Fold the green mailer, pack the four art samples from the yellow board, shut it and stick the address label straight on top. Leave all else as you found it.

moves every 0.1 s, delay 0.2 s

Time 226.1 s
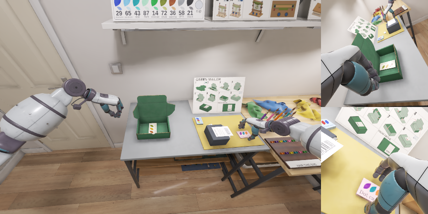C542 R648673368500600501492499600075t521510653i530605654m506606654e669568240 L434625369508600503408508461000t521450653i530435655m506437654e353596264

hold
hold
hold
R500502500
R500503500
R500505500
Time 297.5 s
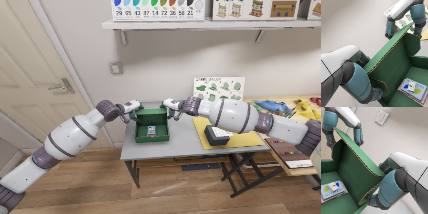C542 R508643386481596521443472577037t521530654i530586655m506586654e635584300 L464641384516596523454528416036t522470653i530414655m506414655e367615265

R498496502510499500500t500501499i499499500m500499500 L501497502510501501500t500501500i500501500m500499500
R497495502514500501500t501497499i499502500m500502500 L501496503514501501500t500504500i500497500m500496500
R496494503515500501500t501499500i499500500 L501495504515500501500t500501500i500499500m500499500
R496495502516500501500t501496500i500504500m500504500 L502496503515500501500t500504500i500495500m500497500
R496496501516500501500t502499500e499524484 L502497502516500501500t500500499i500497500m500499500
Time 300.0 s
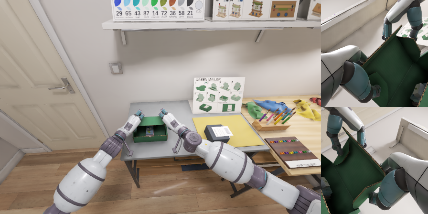C542 R506644379477555580445425536026t521537651i529584653m506584654e628628261 L465643377513556582451575457027t522464652i530415654m506417653e387645224

Rt501497501
Ri500501501m500501501
Rt501498501i500502501 Lt499501500
Lt500501500i500500499m500499500
hold
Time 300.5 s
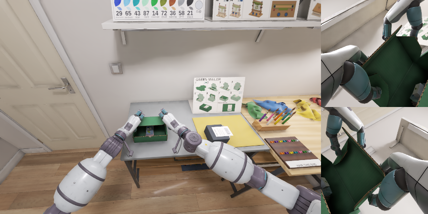C542 R506644379477555580445425536031t520533653i529586654m506584654e628628261 L465643377513556582451575457031t521467653i530413655m506418654e387645224

Ri500499500m500499500 Li500499500
hold
hold
R499502498t502499500i500501500m500501500 L498501499
R499504496498501500500t502493500i501507500m500508500 L493504495499500500500i500501499
R498505493496501501500t502486500i501512500m500514500 L489505492497500500500t500501500i500500499m500499500
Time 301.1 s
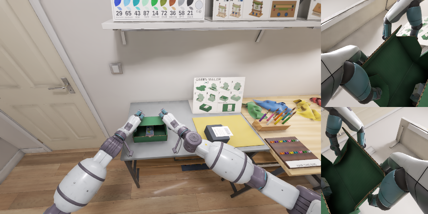C542 R506644379477555580445425536032t520532653i529586655m506583655e628628261 L465643377512555582451575457034t521469653i530412655m506417654e387645224

R498504493496501501500t501486500i500511500m500515500 L488505492496500500500
R499505493494500500500 L490506492494500500500t500502500i500499500m500498500
R500506494491500499500i500503500m500504500 L493507492491500500500t500502500i500499500m500498500
R500506494488500499500 L496506493489500500500t500506500i500495500m500494500
R500507494487500499500 L498507494487500499500t500511500i500491500m500489500
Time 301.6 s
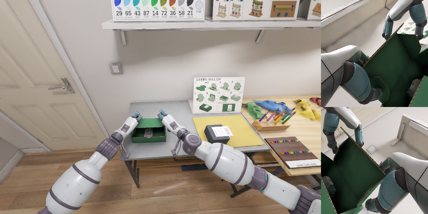C542 R506646376477561576445428542061t521518653i530598655m506599655e631624264 L461646373512561578451572451038t521471653i530409654m506416654e379640222

R500506494486500499500 L498508494486500499500t501515500i500488500m500487500
R500505494485500499500 L498506494485500499500t501510500i501491500
R501504494485500499500 L498505494484501499500t501503500i501495501
R502505494484500499500 L498505494484501499500t500499500
R502505494483500498500i500498500e507472524 L498505495484500499500i500501501
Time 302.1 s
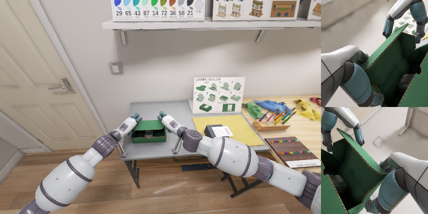C542 R505650372478577559445440558063t521517653i530601655m506599655e635613273 L459650369513578562452560435067t521485653i530393654m506402654e368631230

R502505495483500498500i500497500e506472524 L499504495484500499500t500495500i500503500m500501500
R502504497484500499500i500496500e504475523 L499503496484501499500t500495500i500505500m500502500
R502505498484500499500e502478521 L499504497484501499500e487478525
R502503499484500499500i500495500 L499504498484500499500i500504500
R501501500484500499500 L499503499484500499500t501499500i500505500m500502500
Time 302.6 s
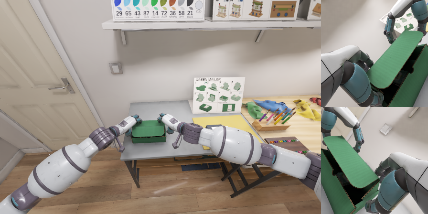C542 R506653368480591536444459572063t521517653i530601655m506599655e638602284 L459653366515591538453541422061t521479653i530393655m506402654e360620241

R501502499488499499500 L499504499488500499500t501500500i500503500m500502500
Li500501500
R500500500498500500500i500501500 L500502499498500500500t501501500i500499500m500502500
Ri500502500
L500501500499500500500t501502501i500499500
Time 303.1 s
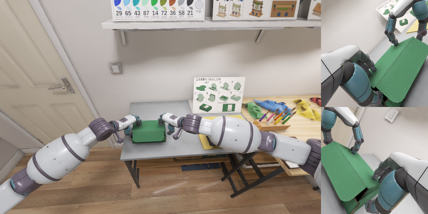C542 R506655367481596518443474578061t521517653i530597655m506599655e637596289 L458654364516596521453526416058t521478653i530397655m506401655e359616247

Li500499500m500502500
Ri500501500
hold
Lt500502500
hold
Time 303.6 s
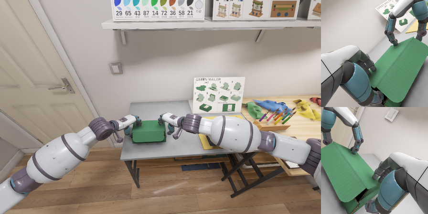C542 R506655367481596518443474578062t521516653i530599655m506599655e637596289 L458654364516597520453525416060t521479653i530396655m506401655e359616248

hold
R499497502 L497498504
R499495504499500499500 L494495507499500500500
R499494505499501499500 L492492510499501500500i500499500
R499494505 L492492510498501500500
R498495505499501500500 L493491510497501500500t500503500i500505500m500499500
R499493506498501499500 L495487511496500499500
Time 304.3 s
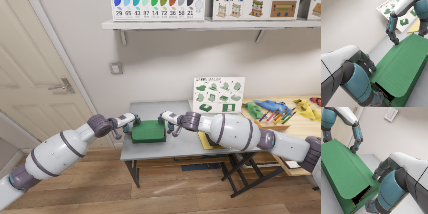C542 R506653368482597517443475579063t521516653i530599655m506599655e637595291 L456652367516597518452524415061t521480653i530396655m506402655e358613250

R499493507497500499500 L495486512495500499500
R500490508497500500500 L496486514495500500500
R500489510496500500500 L496486518494502501500
R501489510496500500500 L498488523493504501500i500501500
R500486511496500500500 L498491532492508502500m500501500
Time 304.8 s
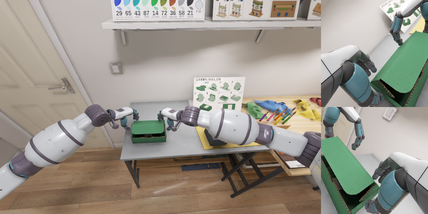C542 R505648372482598513444479580063t521516653i530599655m506599655e635592295 L453645374516598510451517414061t521483653i530401655m506401655e358609259

R500485509495500500500 L500495537491512503500t500499500i500502500
R499478507t500501500i500499500m500499500e499484511 L501497540492514504500t501496500i500502500m500502500
R499473504498500500500t500502500i500498500m500498500 L504499538494516504500t500499500
R499467501t500503500m500499500 L509502532497517503500
R498463498499501499500t500505500i500497500m500498500 L513503526499517503500t500500499i500501500
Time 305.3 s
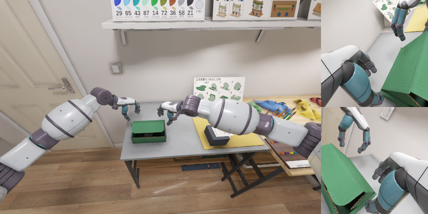C542 R505639375482598507444484581061t521517653i530599655m506599655e634585300 L453643390511599494434503425057t521480653i530403655m506403655e369603280

R495465496500502499500t500502500m500498500 L516506520501517503500t500499500
R490471494501502498500t500503500i500498500 L518507517503518502500t501500500
R485481492501504498500t500500501 L520511513503518502500t500500501m500501500
R482487492502505497500t500502500i500498500m500499500e484500515 L521512511504518502500
R479494490502506495500t500501500m500498500e479503517 L523515505504518502500
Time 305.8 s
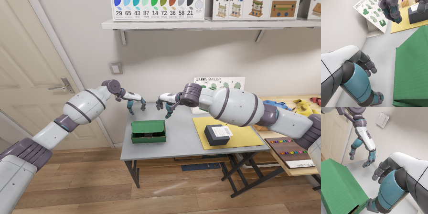C542 R502623374485598508446485583055t522521653i530596655m506596655e632581304 L461646401505600493414500450057t522481653i530404655m506403655e383602296

R476497489503507495500t500503500i500498500e474507519 L525518500504518502500
R474500488503508495500t500501500e470510520 L526522495504517502500
R475501488503508494500i500499500m500498500 L525528492503515501500
R475499489503507494500m500499500 L522534490503511501500
R476499489504507495500 L518537491502507500500e512512497
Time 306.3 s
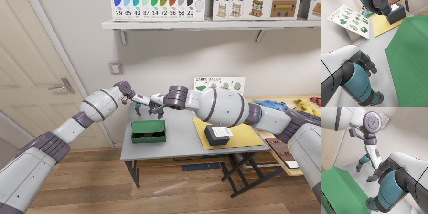C542 R491621369494599514456485589051t522523653i530594655m506594655e619584313 L473656401500600498402500478056t521481654i530404655m506404655e394605301

R484501493 L510527493501503500500
R494500497501502498500
hold
hold
R500501500
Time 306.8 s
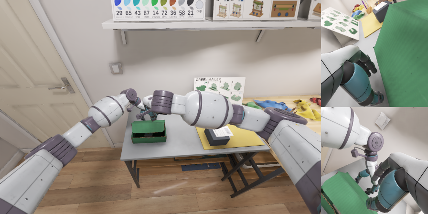C542 R485621366500598517462484591050t522523653i530593655m506593655e610586318 L478666399500600500401500484056t521481654i530404655m506404655e397608301

L500501500
hold
R499500500 L499500500
hold
hold
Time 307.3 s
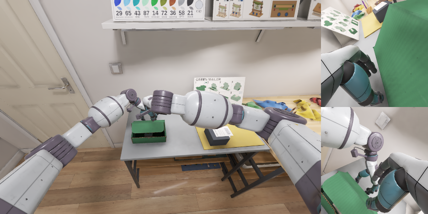C542 R484621366500599517461484591050t522523653i530593655m506593655e610586318 L478666398500600500401500484056t521481654i530404655m506404655e397608301

hold
R500513496 L501499497500501500500
R500526491 L502498494
R500535488e503517490 L502498492
R500533488501501501500e503516490 L502497492500501500500
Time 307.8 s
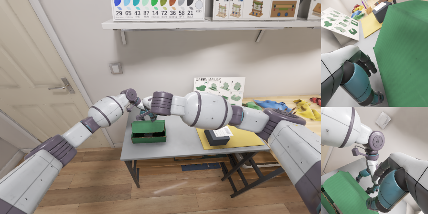C542 R484626364500599517461484591050t522523653i530593655m506593655e610589317 L478666397500600500401500485056t521481654i530404655m506404655e397608300

R500530489503501501500
R500529490506500500500
R500523493511500500500
R500519495516500501500
R500515498518500501500e504517486
